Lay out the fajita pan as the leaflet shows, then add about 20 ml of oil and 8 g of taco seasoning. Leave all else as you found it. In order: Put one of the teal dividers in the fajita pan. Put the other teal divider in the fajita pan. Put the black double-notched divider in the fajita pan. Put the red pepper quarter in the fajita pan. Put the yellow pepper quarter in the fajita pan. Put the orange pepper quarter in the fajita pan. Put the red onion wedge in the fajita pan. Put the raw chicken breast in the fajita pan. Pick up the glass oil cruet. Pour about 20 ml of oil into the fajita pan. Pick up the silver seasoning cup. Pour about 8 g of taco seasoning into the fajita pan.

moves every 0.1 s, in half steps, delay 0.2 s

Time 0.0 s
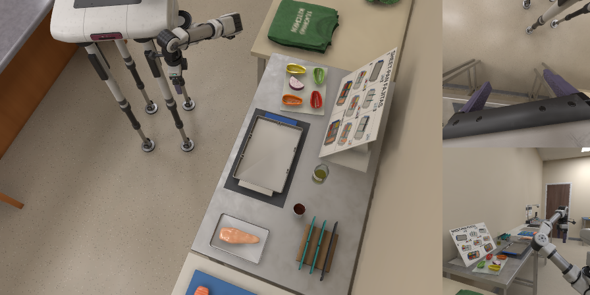C563 R434796475500600500499500600110e487780535

hold
R500498500
R500490500e500490500
R500480500e500480500
R500470500e500468500
R500462500e500462500
R500452500e498454500
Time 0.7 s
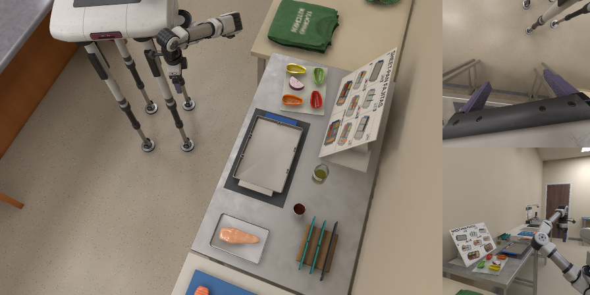C563 R434794475500600500499500600110e487778535

R500446500e496452500
R500450500e498454500
R500454500e500456500
R500456500e500456500
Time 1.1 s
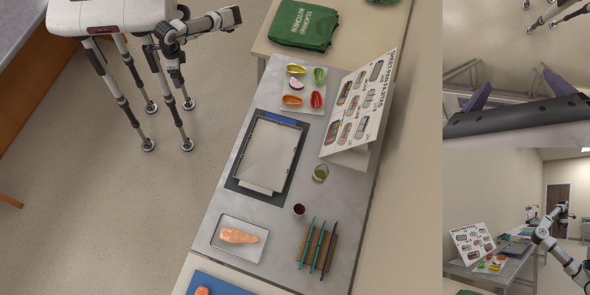C563 R434784475500600500499500600110e487770535

R500456500e500456500
R500456500e500456500
R500458500e500456500
R500460500e500458500
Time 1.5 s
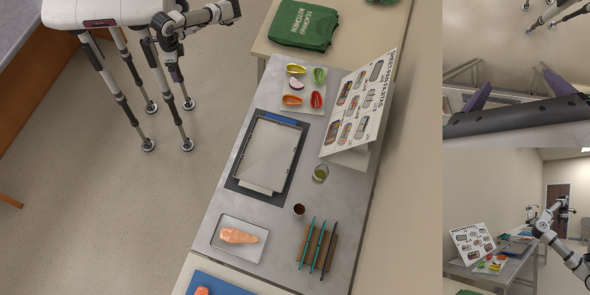C563 R434775475500600500499500600110e487760535

R500458500e500458500
R500458500e500458500
R500458500e500458500
R500458500e500458500
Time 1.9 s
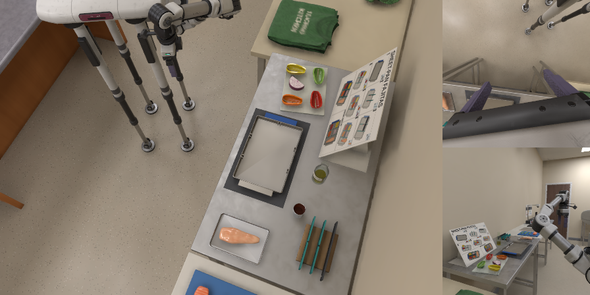C563 R434766475500600500499500600110e487752535

R500458500e500458500
R498458500e500458500
R500458500e500458500
R500458500e500458500
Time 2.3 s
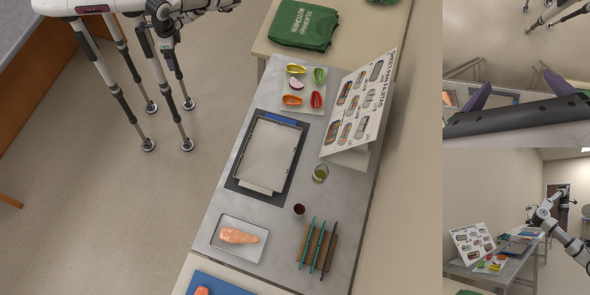C563 R434757475500600500499500600110e487743535

R500460500e500458500
R500458500e500458500
R500458500e500458500
R500460500e502458500
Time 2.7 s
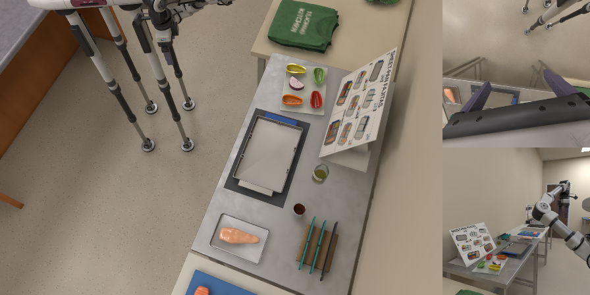C563 R434749475500600500499500600110e487734535

R500460500e502458500
R500462500e504460500
R500470500e504464500
R500482500e504476500
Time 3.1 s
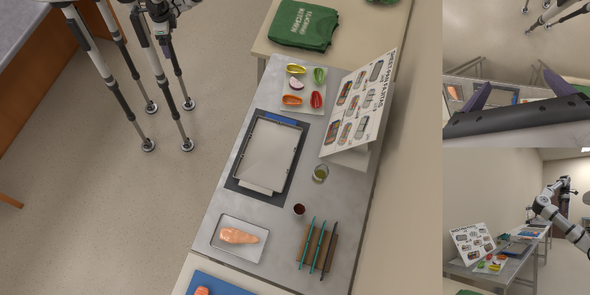C563 R434740475500600500499500600110e487726535

R500492500
hold
hold
hold
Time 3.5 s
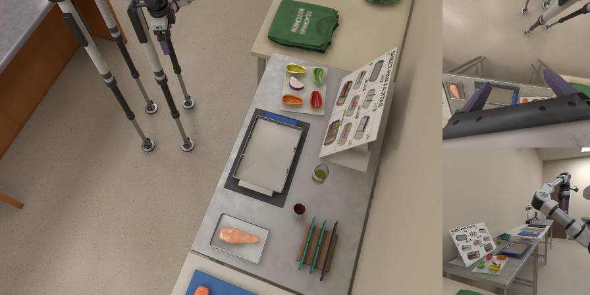C563 R434736475500600500499500600110e488720535

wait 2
B500499499
B501496498
B503492497
R502500498 B504488495
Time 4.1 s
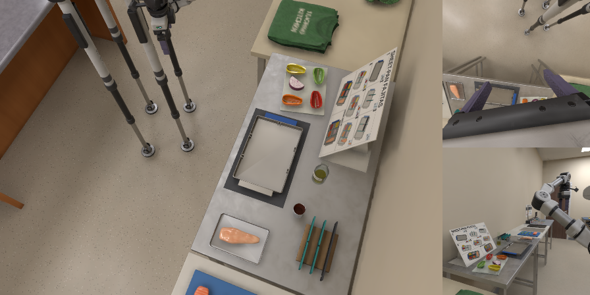C563 R434736475500600500499500600110e487720534

B505484493
B506481491
B507478490
B507474489
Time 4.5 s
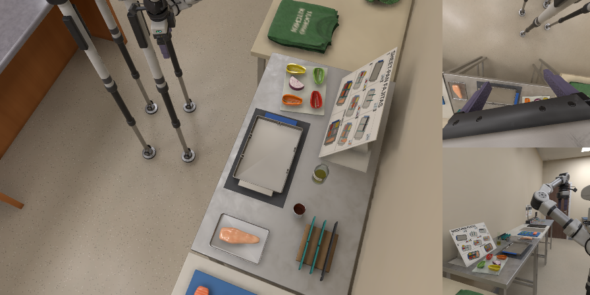C563 R435736470500600500500500600110e488720528

B508471488
B509469486
B510466485
B511463484
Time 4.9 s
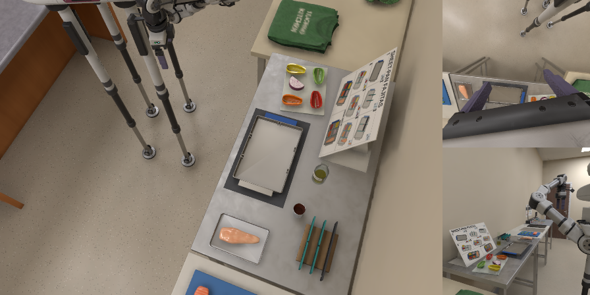C563 R434736458500600500503500600110e490720514

B512461483
B512459482
B512458481
B512456481
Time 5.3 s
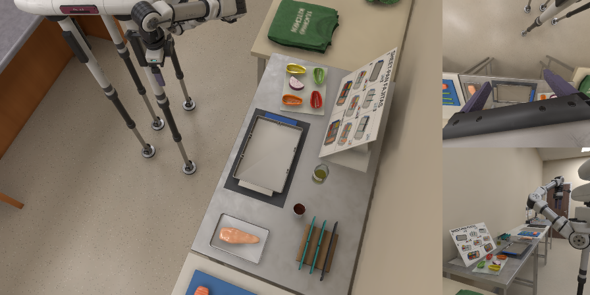C563 R434736440500600500508500600110e492720494

B513455480
B514453480
B514452479
B514452479
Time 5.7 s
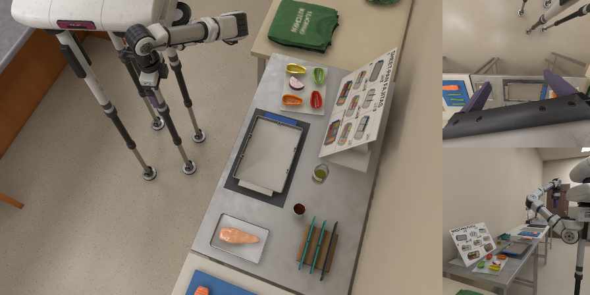C563 R432736418500600500513500599110e493720469

B514452479
B514452479
B513452479
B513453479
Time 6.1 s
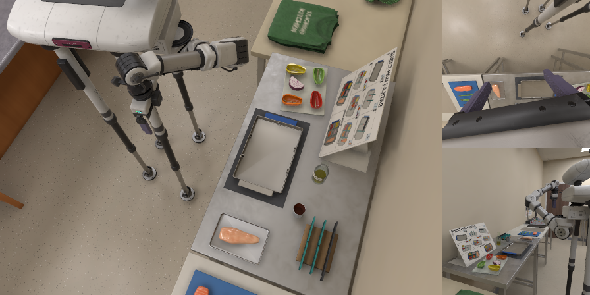C563 R428736395500600500519500598110e492720442

B513454480
B513456480
B513457481
B512458481
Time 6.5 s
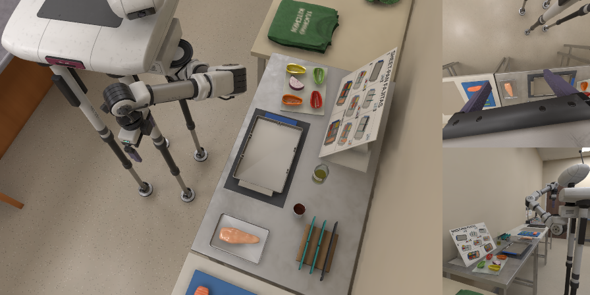C563 R423736372500600500525500597110e490720415

B512460483
B511463484
B510465485
B509468485
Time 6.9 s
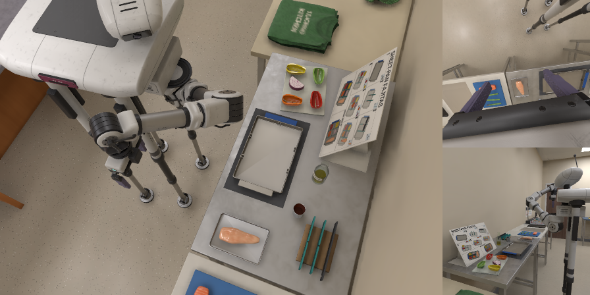C563 R418736352500600500530500595110e487720392

B509471487
B508474488
B507477490
B506480491
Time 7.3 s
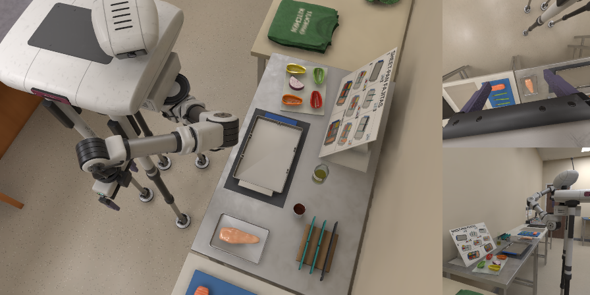C563 R413736336500600500534500594110e483720373

B505483493
B504487494
B503491496
B502494497
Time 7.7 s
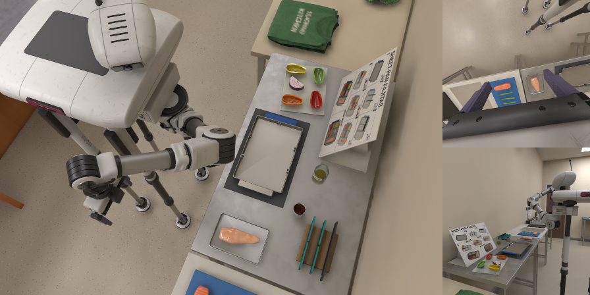C563 R409736327500600500536500593110e481720362

hold
hold
hold
hold
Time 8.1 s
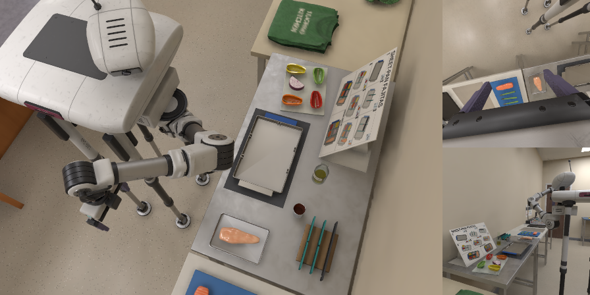C563 R408736323500600500537500593110e480720358

hold
R504502498
R530512497500498500500
R560526493500494500489
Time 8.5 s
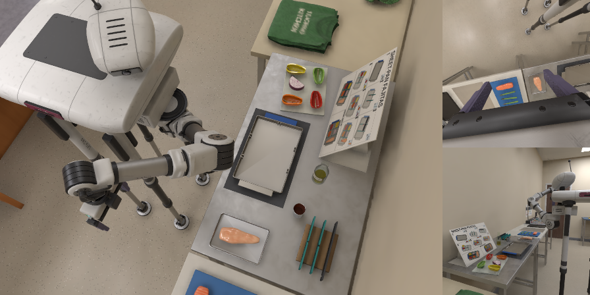C563 R408736324500600500537500593110e480720358

R592538490500486500500
R610544487500478500474
R618548487500470500500
R618550487500464500462
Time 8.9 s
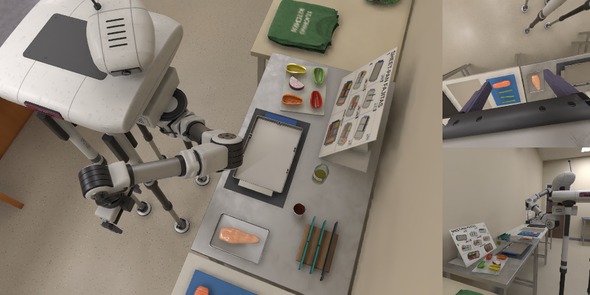C563 R419740322500600500533500594110e488725361

R618550487500460500500
R618548487500458498475e554508580
R618548487502458498500e546500584
R618548487502458500483
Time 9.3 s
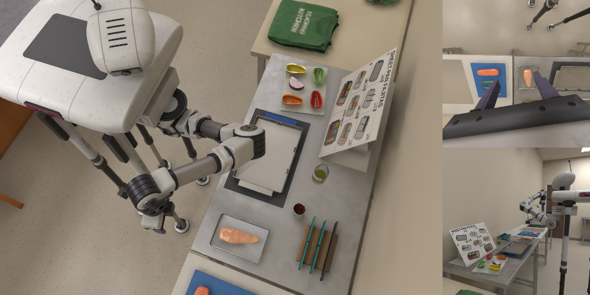C563 R443751319499600499509501600068e504734373

R617550485500458500500
R617550485498458500490
R618548487500458498500
R618548487500458498500
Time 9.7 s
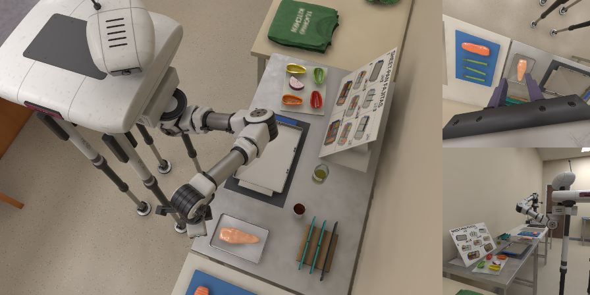C563 R467761316500600500479500598038e513736387

R618548487500458500500
R620548487500458500500
R620548487500458498500
R615550485500458498500e507508518
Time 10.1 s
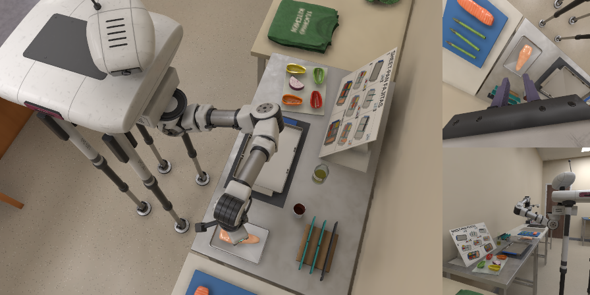C563 R492771314500600500451500587029e518742395

R615548485498458500500e503498514
R617548485498458498500e502504504
R615554485498458498500
R607564485500460498500
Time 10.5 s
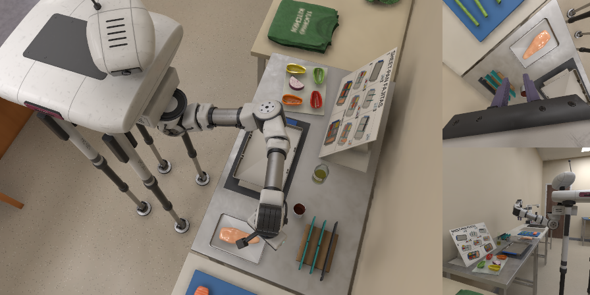C563 R516781311499600501427499569029e520745399

R593582486500464500500
R576594489500470498500
R550596492498480498500
R526586495498490498500
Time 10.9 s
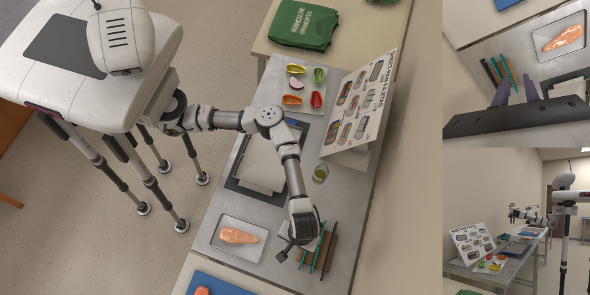C563 R538795309499600501411499546029e521750396

R510566496498496500500
R502546498500498500500
R500524498
hold
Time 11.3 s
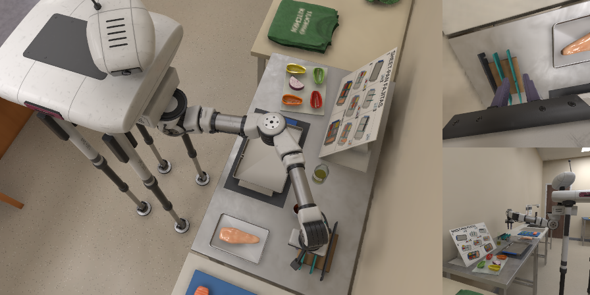C563 R545812308500600500407500536029e522759395

hold
hold
hold
R504520496
R510540494
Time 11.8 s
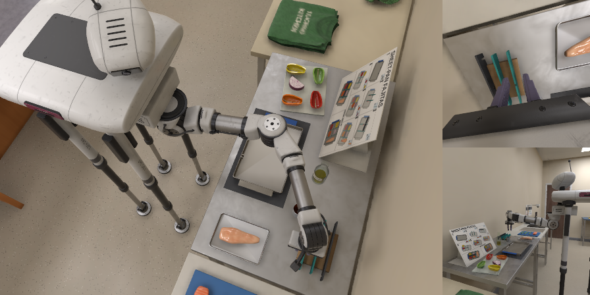C563 R545815308500600500407500536029e523761395

R512554491500502500500
R512554493
R508552496
R504550498
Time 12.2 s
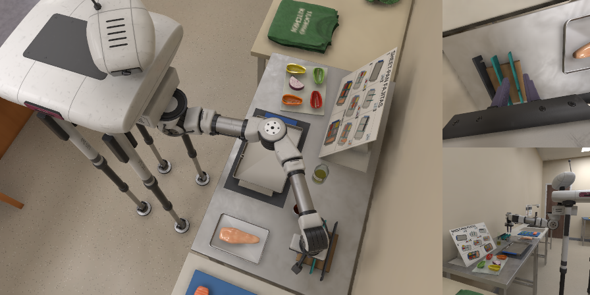C563 R547823306500600500407500537029e523764394

R502542498
R500536500498500500471
R500522500
hold
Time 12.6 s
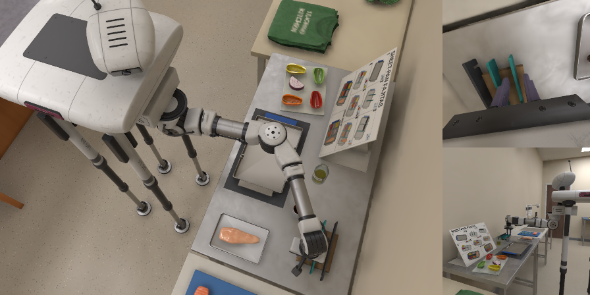C563 R548833306500600500407500537029e523769393

hold
hold
hold
hold
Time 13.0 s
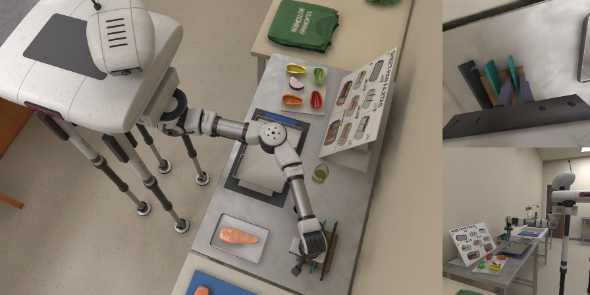C563 R548835306500600499407500537008e523771393

hold
R500496500
R500474500
R500450504
R499428516502496498500
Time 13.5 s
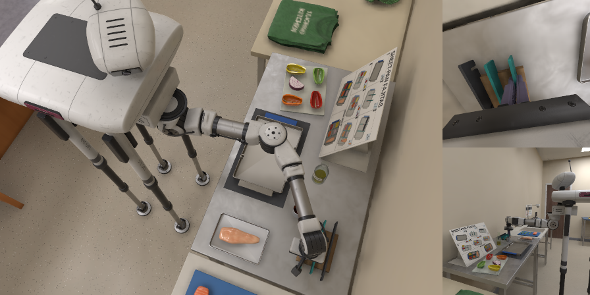C563 R548834306500600499407500537004e523770393

R495422534502490500500
R493432568500476500500
R492454602500462502500
R491476622500452502500
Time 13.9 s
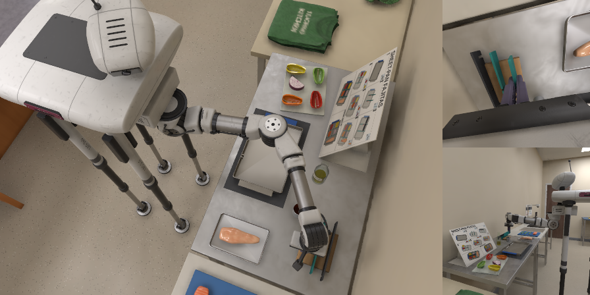C563 R547820310500600500405500532004e523764397

R489492627502446502500
R489500627502444502500
R489500627502444502500
R489500627500444502500e475496619
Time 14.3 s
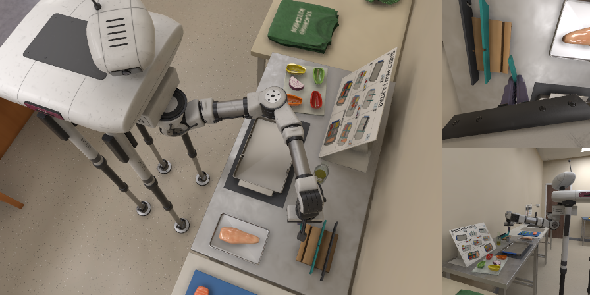C563 R546816335501600499400501498004e525758420

R489502627500444502500e467500618
R489502627500444502500
R489502627502444500500
R489500627502444500500
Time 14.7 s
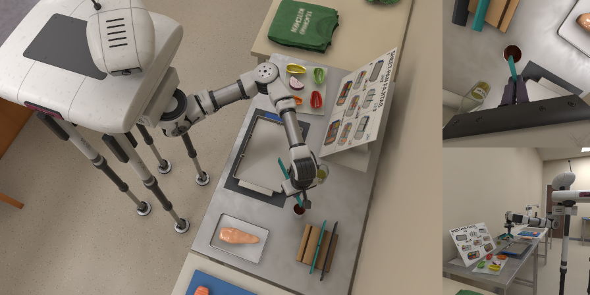C563 R544816361500600499408500460004e520757445

R489502627502444502500
R489502627500444502500
R491504626500444502500
R491508624500450502500
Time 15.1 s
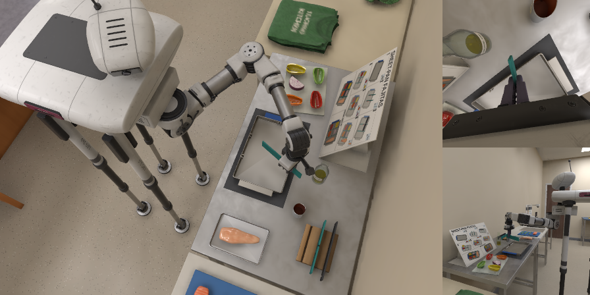C563 R542816386500600500431500428004e508755468

R491518616502456502500
R492532592502470500500
R495542562500484500500
R497544532
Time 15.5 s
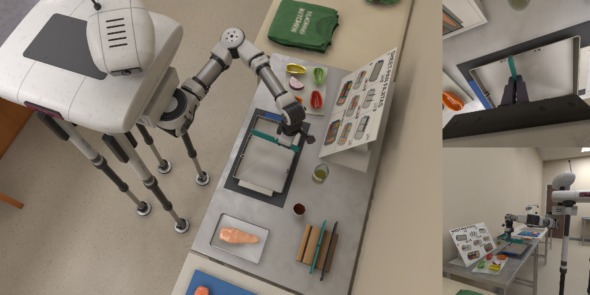C563 R540818411500600500459500409004e492755485

R498538510
R500522502502500500500
hold
hold
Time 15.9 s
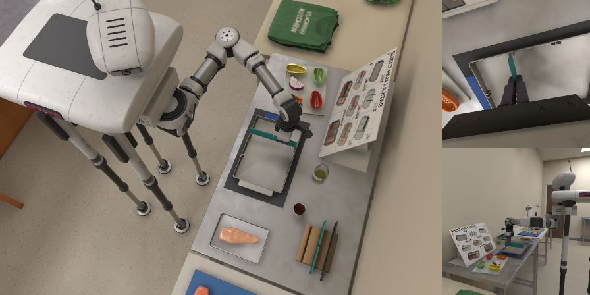C563 R539827417500600499463499407004e486759490

R500500500
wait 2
R500502500
R500506500e500510502
R500510498500498500500
R500512498
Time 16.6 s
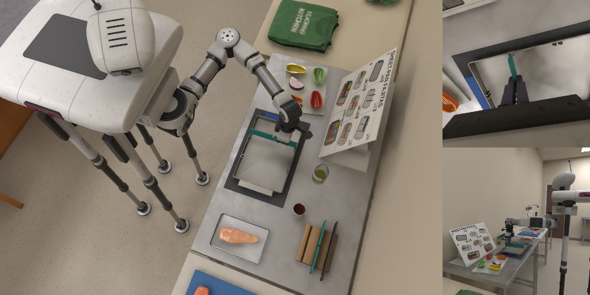C563 R540827417500600500463500407004e486759490

R500512500
R500512500
R500512500
R500512500
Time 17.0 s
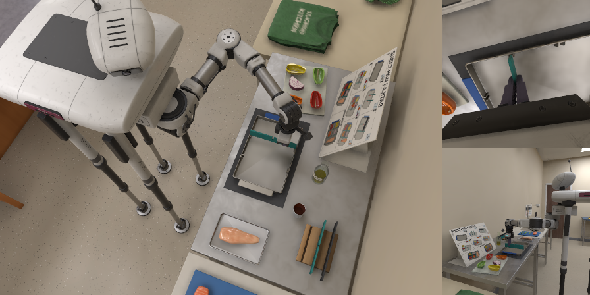C563 R540829417500600500464500407004e487761490

R500512500
R500512500
R500512500
R500512500
